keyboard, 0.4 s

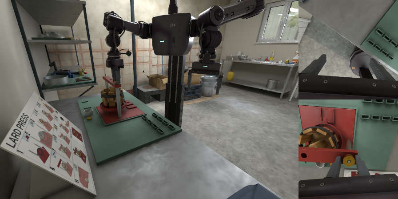R -186 182 765, 0 100 0, 64 0 -77, 36. L 242 185 598, 0 100 0, -87 0 49, 110. Base. Camera 451, 0 36 93, 100 0 0

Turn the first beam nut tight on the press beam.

R> f1 s1 q36
